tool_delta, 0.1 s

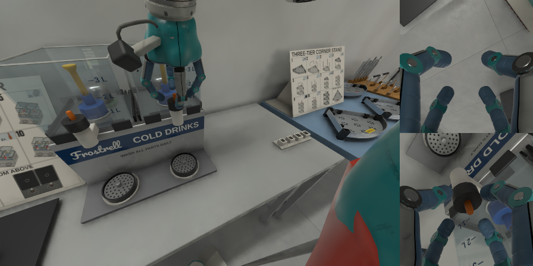R -49 112 257, -11 95 28, -32 -30 90, 42, tips 0 -28 123, 28 0 123, 0 28 123, -28 0 123. L -458 163 -196, -1 100 1, 79 0 62, 45, tips 0 30 123, 29 0 123, 0 -29 123, -29 0 123. Base. Head -38 40. Camera 1106, 0 64 77, 100 0 0

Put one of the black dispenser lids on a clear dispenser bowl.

R500499478500500500501t500500500i499500500m500500500r500500500 L500500500500500500501i501500500m500499500r499500500 B500500500
